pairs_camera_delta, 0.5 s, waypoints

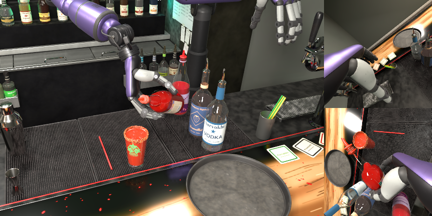R 16 -24 1330, 87 48 0, -48 86 19, 83, tips 26 28 218, 36 135 219, 6 138 220, -22 137 213, -48 132 191. L 454 -328 1372, -5 84 53, -38 -51 77, 168, tips 26 18 216, 37 -182 218, 7 -183 219, -22 -184 213, -49 -181 180. Camera 865, 5 -84 -54

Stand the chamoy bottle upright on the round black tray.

R: position x=+4 y=+0 z=+1 rotation rx=+3.1 ry=+1.3 rz=-0.8 grip=-16 thumb thumb_x=+3 thumb_y=+31 thumb_z=-5 index index_x=-1 index_y=-19 index_z=-3 middle middle_x=+1 middle_y=-13 middle_z=-3 ring ring_x=+0 ring_y=-6 ring_z=-2 little little_x=+0 little_y=+0 little_z=+0 | L: position x=+0 y=-1 z=+0 rotation rx=+0.0 ry=+0.0 rz=+0.1
